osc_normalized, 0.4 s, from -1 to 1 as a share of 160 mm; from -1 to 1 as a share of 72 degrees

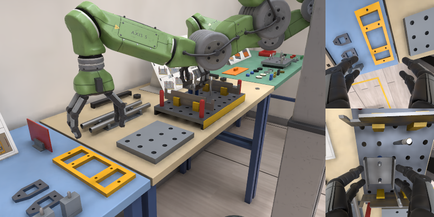R 413 -119 980, 1 0 -100, -100 0 -1, 71, tips 18 -44 147, 18 44 147, -18 44 147, -18 -44 147. L 307 512 1027, -1 1 -100, -33 -94 -1, 100, tips 18 59 147, 18 -58 147, -18 -58 147, -18 57 147. Base. Camera -210 883 1322, 58 -72 -38, -78 -63 -1

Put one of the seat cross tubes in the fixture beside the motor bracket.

[0.133, -0.237, 0.290, 0.000, 0.000, 0.000, -0.39, 0.000, -0.046, 0.000, 0.000, 0.050, 0.000, 0.000, 0.050, 0.000, 0.000, -0.047, 0.000, 0.358, -0.418, -0.162, -0.003, -0.002, -0.269, -0.18, 0.000, -0.057, 0.001, 0.000, 0.081, 0.000, 0.000, 0.081, 0.000, 0.000, -0.081, 0.000, 0.000, 0.000, 0.000]
